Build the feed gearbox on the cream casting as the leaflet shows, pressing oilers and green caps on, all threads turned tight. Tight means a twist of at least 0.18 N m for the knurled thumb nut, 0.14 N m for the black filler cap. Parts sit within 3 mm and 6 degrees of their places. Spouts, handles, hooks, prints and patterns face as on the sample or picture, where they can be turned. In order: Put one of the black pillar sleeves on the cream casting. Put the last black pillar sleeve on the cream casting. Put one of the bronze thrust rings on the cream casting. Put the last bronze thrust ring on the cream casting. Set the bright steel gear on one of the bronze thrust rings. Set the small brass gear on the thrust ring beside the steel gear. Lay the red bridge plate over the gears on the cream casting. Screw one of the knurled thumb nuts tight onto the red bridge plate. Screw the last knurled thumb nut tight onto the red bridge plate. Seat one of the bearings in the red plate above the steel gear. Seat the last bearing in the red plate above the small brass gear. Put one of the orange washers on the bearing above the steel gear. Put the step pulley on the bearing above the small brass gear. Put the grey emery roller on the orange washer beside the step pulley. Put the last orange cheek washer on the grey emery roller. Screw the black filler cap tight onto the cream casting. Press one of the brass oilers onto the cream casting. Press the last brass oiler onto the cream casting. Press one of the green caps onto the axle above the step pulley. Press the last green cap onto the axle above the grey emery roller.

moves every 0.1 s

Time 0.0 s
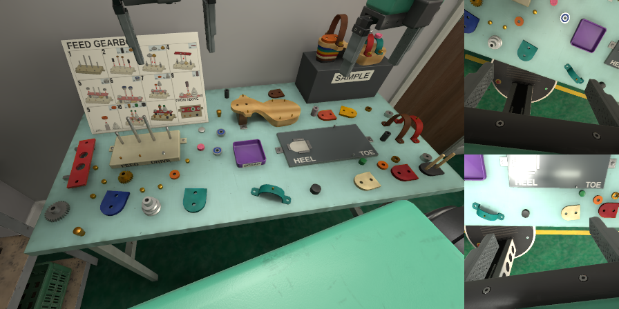C552 R568561347501600500594499534110e641534300 L477550339500600500594500534110e399508287 E480551

R499499498 L499499498
R499497498 L499497498
R500492499e499492501 L499492499e501494501
R500485499e500485501 L500485499e501486502
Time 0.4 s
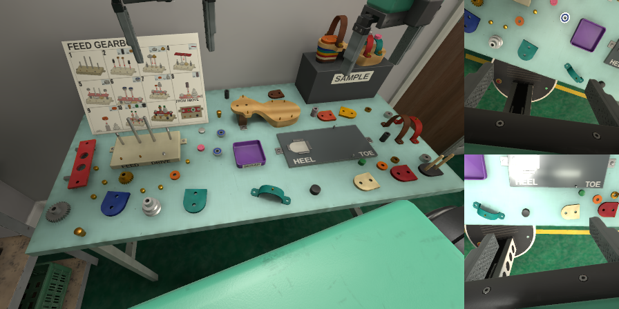C552 R568560347501600500594499534110e641534300 L476550339500600500594500534110e399508287 E480551

R499478498e500479501 L500479498e501480502
R499474498e499476501 L499475498e501478501
R499472499e498474501 L499472498e502477500
R499473499e499476501 L499473498e502478500
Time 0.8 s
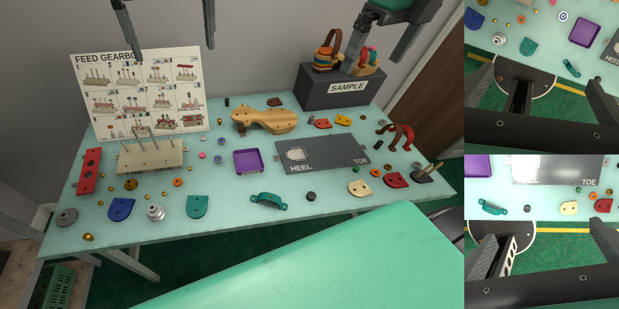C552 R568559347501600500594499534110e641533300 L476549339500600500594500534110e399508287 E480551

R500477498e499478501 L499477499e502480501
R500479498e500479501 L500479499e501481502
R499478498e499478501 L500479499e501480502
R499477499e499478501 L499478498e501480501
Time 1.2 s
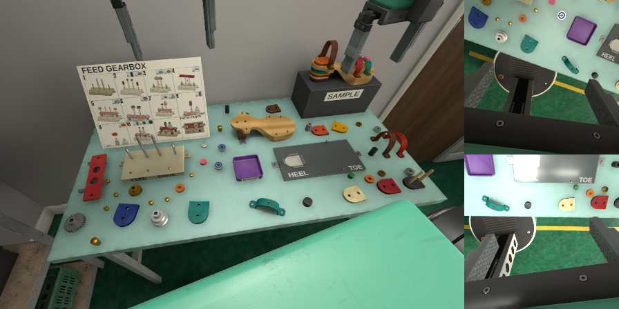C552 R568559347501600500594499534110e641534300 L477548339500600500594500534110e400509287 E480551

R499479498e499479501 L499479498e501481501
R499480498e500480501 L499480498e501481501
R500480499e500480501 L500480498e501481502
R500481499e500480501 L499481499e500481502
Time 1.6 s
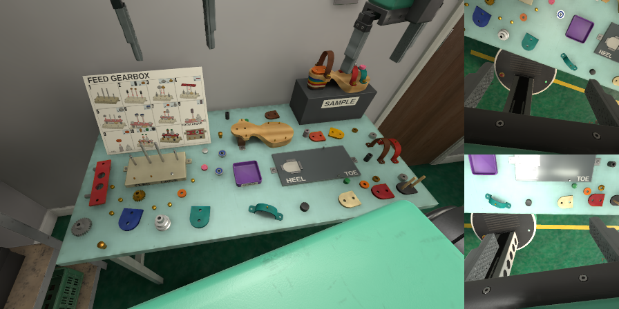C552 R568559347501600500594499534110e641533300 L477548339500600500594500534110e400507287 E480551

R499485498e500482500 L499486499e500484502
L499493498e500492502
L499498498
hold
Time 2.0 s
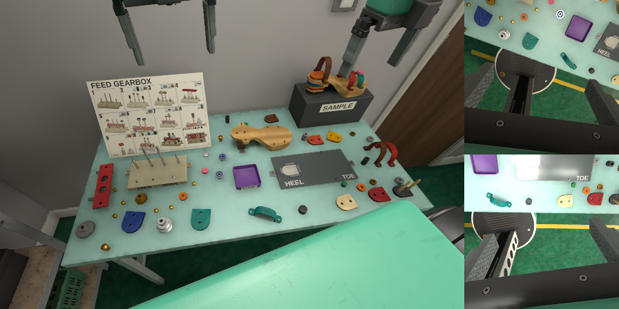C552 R568561347501600500594499534110e642534300 L476550339500600500594500534110e399508287 E480551

hold
hold
hold
B500497498
B501489493
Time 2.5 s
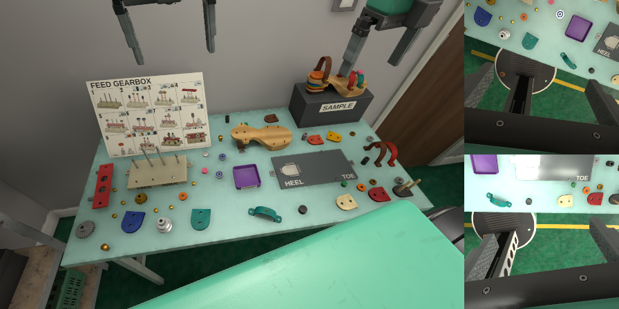C552 R568561347501600500594499534110e642534300 L477550339500600500594500534110e400508287 E480551

R501499499 B502480487
B503471480
B504462475
B505454470
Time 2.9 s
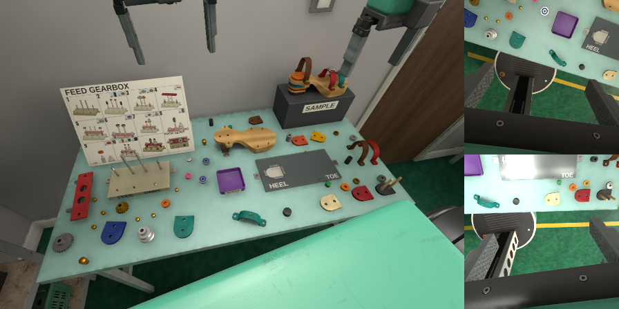C552 R568560347501600500594499534110e643534300 L477550339501600500594500534110e401508288 E480551

B505449467
B505444463
B505440460
B505438458
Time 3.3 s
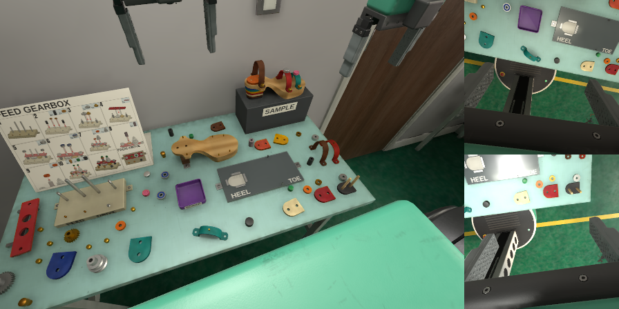C552 R568561347501600500594499534110e647534299 L477550339500600500594500534110e404508290 E480551

B505436457
B505435457
B505436458
B505440460
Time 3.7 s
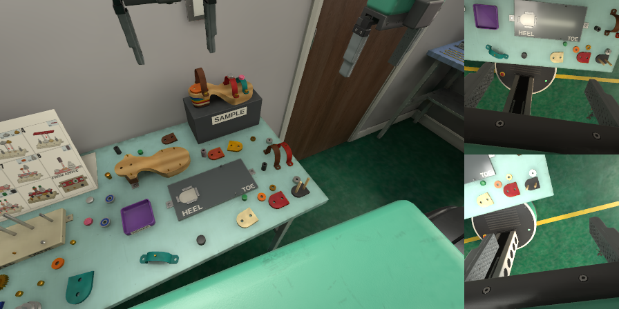C552 R568561346501600500594499534110e641534299 L477550339500600500594500534110e399508287 E480551

B505444462
B505448465
B504454470
B503462474
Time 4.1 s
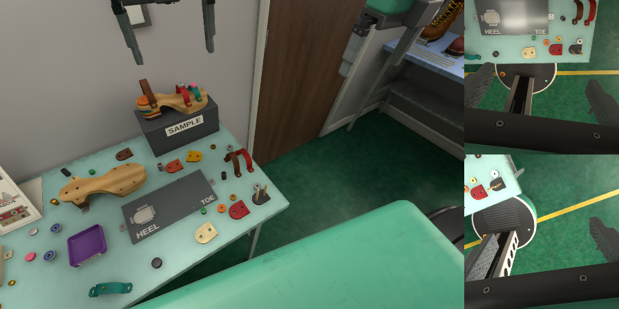C552 R567561346501600500594499534110e641534299 L476550338500600500594500534110e398508287 E480551

B503470480
B502479486
B501488492
hold
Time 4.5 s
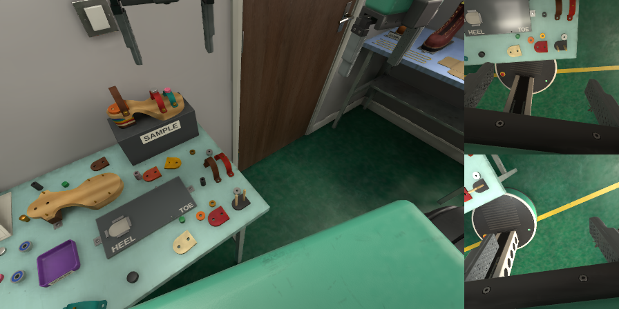C552 R567561346501600500594500534110e640533299 L476550338500600500594500534110e397508286 E480551

hold
hold
hold
hold
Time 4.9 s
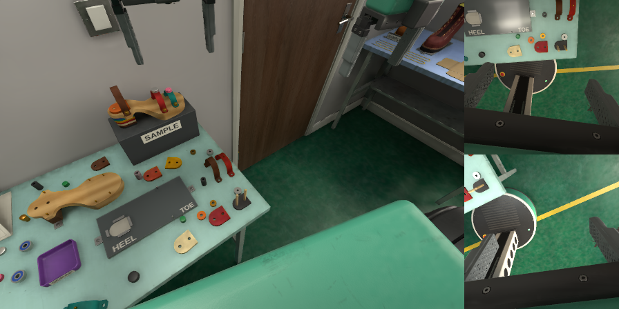C552 R568561347501600500594499534110e642534300 L476550339500600500594500534110e400508287 E480551

L501499499 E505500
E525500
E556501
E590502
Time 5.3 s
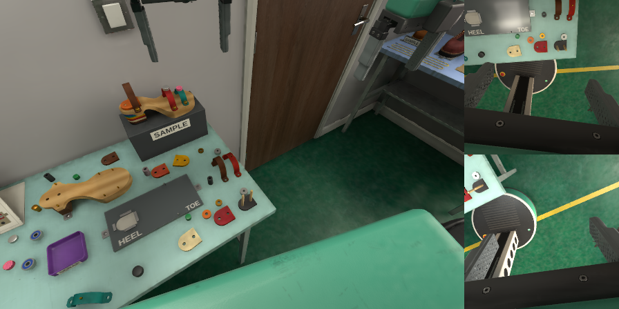C552 R578561340501600500597499526110e647534287 L486550340500600500597500525110e405508296 E485551

E615502
E626502
E620502
E598502
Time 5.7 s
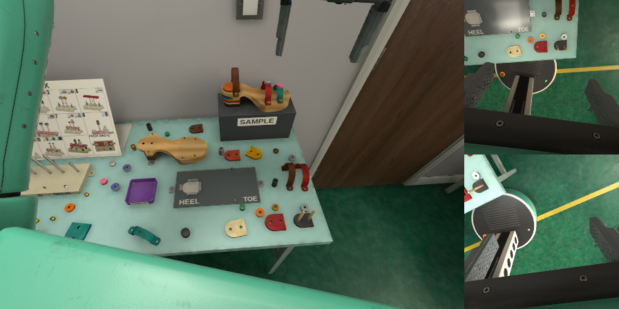C552 R622561288501600499597499475110e656534208 L542550333500600500597500475110e449508334 E514552

E564501
hold
hold
hold
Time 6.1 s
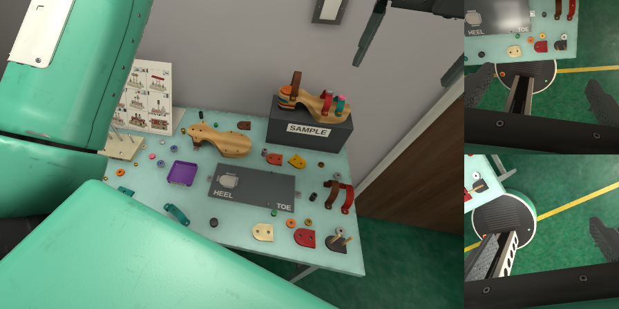C552 R631560260500600499589499455110e648534174 L563550321500600500589500454110e473508342 E527552

hold
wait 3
L499500499
L500501496498499499500
L503504492496497498500
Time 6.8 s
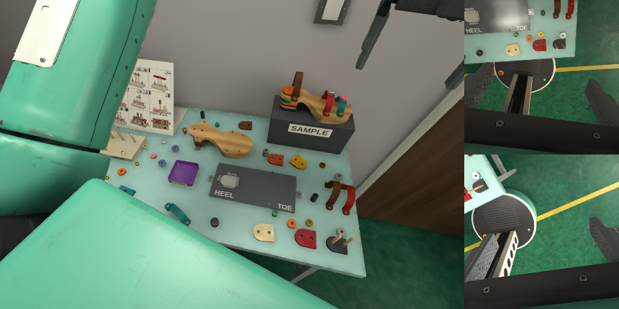C552 R631560260500600499589499455110e647534174 L564550320501600498589498455110e473508343 E527552

L506506488493496496500e503506503
L509508484490495495500e503507503
L512509479488492495500e504510505
L515510475485490494500e505513506
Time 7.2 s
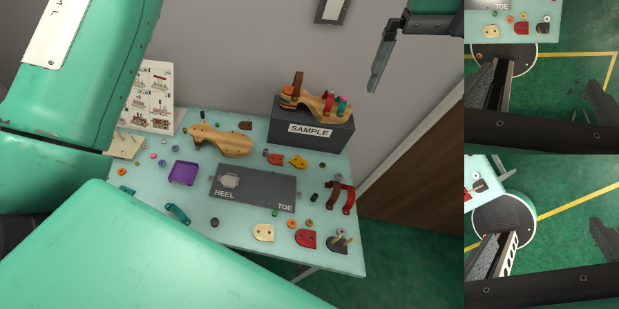C552 R631560260500600499589499455110e647534174 L569554312508598483593486466110e474511344 E527552

L517508471481488494500e504514507
L518507468478486494500e504517508
L520504465476484495500e505518508
L521501464473482497500e505521508
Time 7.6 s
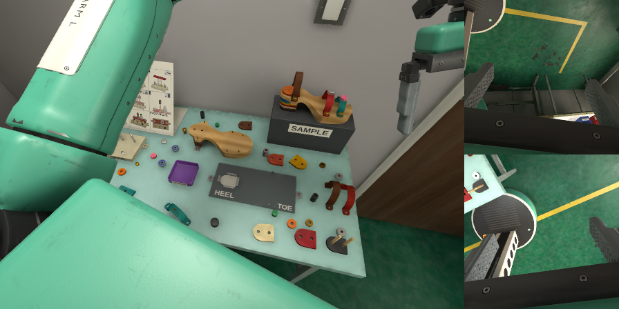C552 R631561260500600499589499455110e647534174 L578557298522586455596472494110e475517347 E527552

L523496464469479498500e505523509
L525492466466477501500e504524509
L526487470463475503500e505526509
L527485475460473506500e504528509
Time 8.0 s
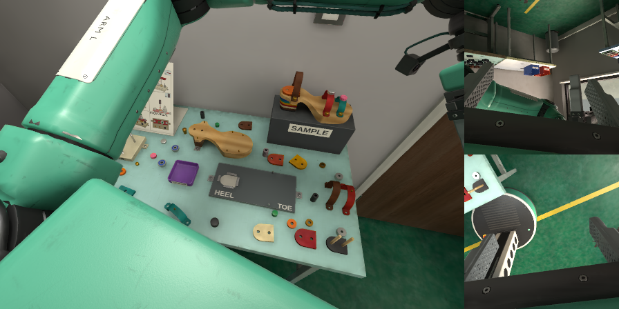C552 R631560260500600499589499455110e647534174 L590553285541557429590485540110e477527350 E527552

L528482482457472509500e504531509
L529482491454472513500e505532508
L530484502452472516500
L530489512452472518500
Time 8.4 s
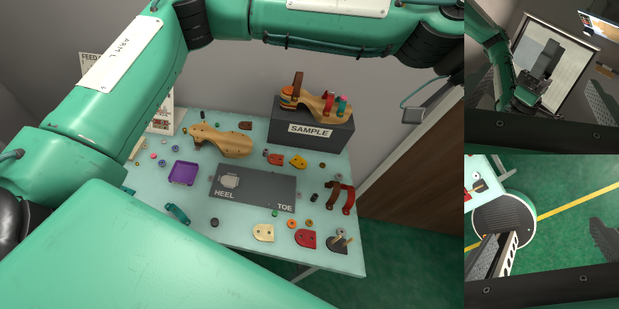C552 R631560260500600499589499455110e647534174 L603547283565517426564541565110e479539354 E527552

L529497521450471520500
L527506529449471522500
L524518534448472524500
L520530538448473525500
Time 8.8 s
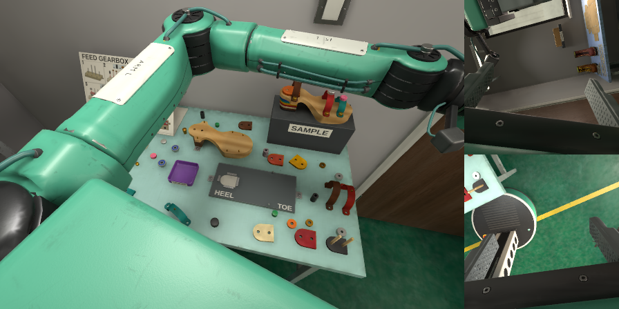C552 R631560260500600499589499455110e647534174 L615552296590498456516595526110e479553356 E527552

L514542536450473525500
L508551532453474525500e502535499
L501559526454474525500e504532497
L495565524456473525500e502529497
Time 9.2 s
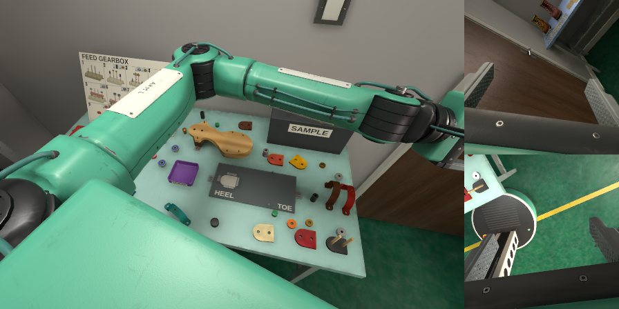C552 R631561259500600499589499455110e647534173 L618575309598515490482588456110e480568356 E527552

L488568526456472527500e501517498
L480569530456470529500e499503500
L472567528459468530500e499495501
L465563522464468529500e500493501
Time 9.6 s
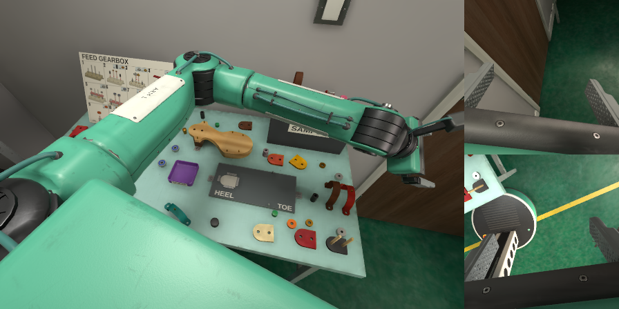C552 R631561260500600499589499455110e647534174 L609605321582556510488534407110e479573355 E527552

L460558515468468527500e500493501
L456551510472468526500e499495501
L454543506476470525500e501495500
L454536502480472524500e501495500
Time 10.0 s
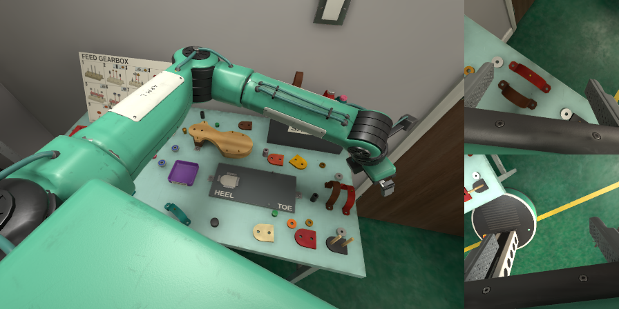C552 R631560260500600499589499455110e647534174 L590627325549587511528497404110e478571356 E527552

L455529499484474522500e501496500
L458523496487476521500e501498500
L462517495489479519500e501498500
L467511495492483516500e501497500
